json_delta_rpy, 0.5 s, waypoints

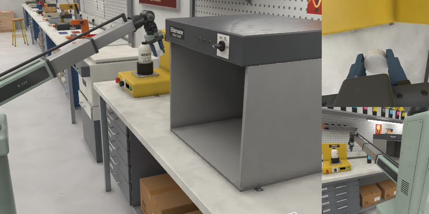R 1001 196 269, 34 8 -94, 94 5 34, 41. Camera 218 -1787 662, 35 88 -32, 93 -37 -1

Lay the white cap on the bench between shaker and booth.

{"arm": {"position": {"x": 1.1, "y": -121.0, "z": -95.0}, "rotation": {"roll": 10.8, "pitch": 10.3, "yaw": -49.0}, "grip": 0.33}}
